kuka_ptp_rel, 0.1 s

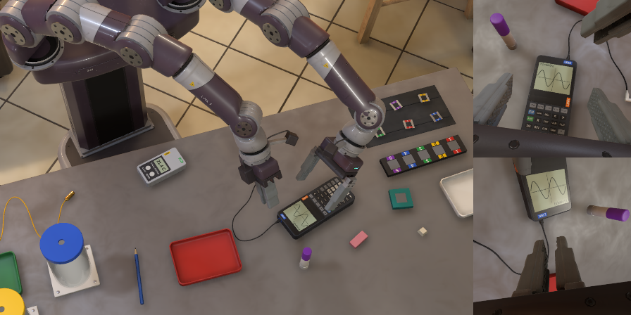R joints -36 60 16 49 -26 32 139, 606 143 95, 47 5 -88, 87 10 48, 14. L joints 20 78 -3 45 -137 -70 -123, 638 250 100, 18 -61 -77, -98 -14 -11, 94. Torso joints 710. Camera 1293 -354 1695, -44 26 -86, 47 88 2

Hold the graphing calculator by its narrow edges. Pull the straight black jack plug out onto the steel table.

R: PTP_REL {A1 -0.02, A2 -0.35, A3 0.78, A4 -0.49, A5 0.04, A6 0.07, A7 -0.03}
L: PTP_REL {A1 0.04, A2 0.47, A3 -0.61, A4 0.04, A5 -0.03, A6 -0.10, A7 0.05}
SET_torso({t1 -7.8})
